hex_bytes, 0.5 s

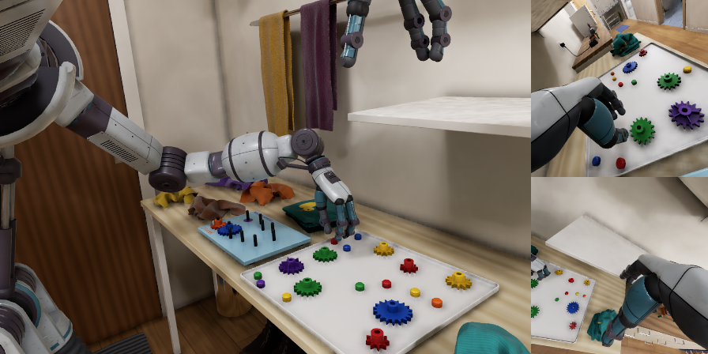R 183 -7 609, 0 100 0, 92 0 38, 119, tips 21 -14 152, 30 130 154, 6 130 155. L 152 440 1000, 0 100 -2, -58 1 82, 30, tips 21 -32 153, 34 -83 155, 9 -83 155. Camera 518, -2 26 96, 100 8 0

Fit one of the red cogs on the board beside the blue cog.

8008008008008008000008008008008008008008008008005BA24A86F7FC805829BED800800800800800800800800800
